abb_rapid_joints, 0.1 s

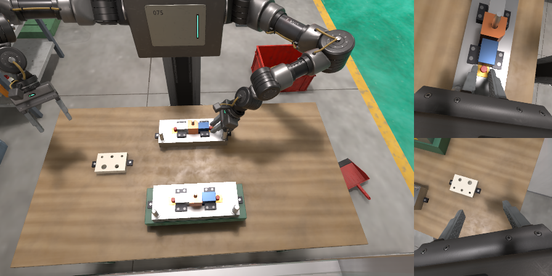R joints 123 77 -105 123 -72 6 -70, 478 -415 194, 44 25 -86, 49 -87 0, 80. L joints 98 42 -110 123 -43 3 -101, 438 126 57, -1 -53 -85, -100 2 0, 24. Torso joints 698. Camera 926 38 836, -49 7 -87, 7 100 3
T_ROB_R: MoveAbsJ [123.1,77.3,-104.7,123.2,-71.8,6.4,-70.2], vmax, fine, tool0;
T_ROB_R: g_MoveTo 79.5;
T_ROB_L: MoveAbsJ [97.8,42.2,-110.1,123.5,-42.8,2.9,-101.3], vmax, fine, tool0;
T_ROB_L: g_MoveTo 24.0;
Set_torso [698.3];

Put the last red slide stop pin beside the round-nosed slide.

T_ROB_R: g_MoveTo 79.1;
T_ROB_L: MoveAbsJ [98.6,42.6,-109.9,123.8,-43.2,3.6,-100.9], vmax, fine, tool0;
